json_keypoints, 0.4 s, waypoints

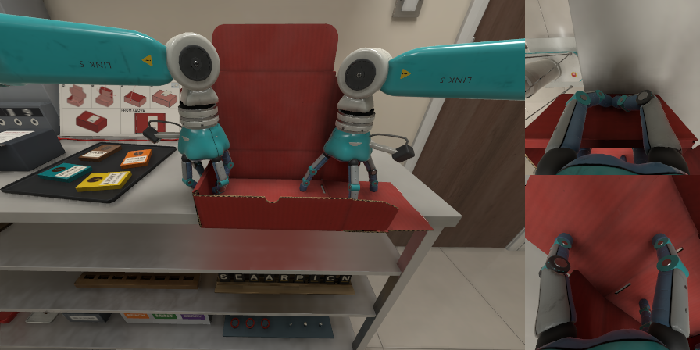R 513 -159 812, 0 0 -100, 1 100 0, 126, tips 0 -73 123, 73 0 123, 0 73 123, -72 0 123. L 491 101 827, 0 0 -100, 73 69 0, 11, tips 0 8 116, 9 0 117, 0 -17 117, -15 0 118. Base. Head 0 32. Camera 165 1 1055, 85 0 -52, 0 -100 0
{"right": {"points": [513.6, -159.2, 932.2, 513.1, -232.1, 812.1, 513.9, -86.0, 812.3], "thumb": [0.0, -73.3, 123.0], "index": [72.6, 0.0, 122.7], "middle": [0.0, 72.7, 123.0], "ring": [-72.3, 0.0, 123.5]}, "left": {"points": [491.2, 100.9, 947.4, 502.8, 111.5, 827.4, 480.1, 89.9, 827.4], "thumb": [0.0, 8.0, 116.2], "index": [9.0, 0.0, 116.8], "middle": [0.0, -16.7, 116.6], "ring": [-15.3, 0.0, 118.3]}, "base": [0.0, 0.0, 0.000], "head": [-0.002, 0.551]}

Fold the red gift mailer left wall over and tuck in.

{"right": {"points": [511.9, -160.4, 919.1, 511.8, -229.1, 799.2, 512.0, -91.7, 799.1], "thumb": [0.0, -66.3, 125.7], "index": [68.0, 0.0, 125.2], "middle": [0.0, 66.0, 125.6], "ring": [-72.2, 0.0, 123.4]}, "left": {"points": [492.6, 100.0, 949.6, 499.8, 107.4, 829.7, 485.4, 93.6, 829.6], "thumb": [0.0, -9.1, 106.2], "index": [-18.1, 0.0, 97.1], "middle": [0.0, -7.8, 112.8], "ring": [16.7, 0.0, 97.4]}}
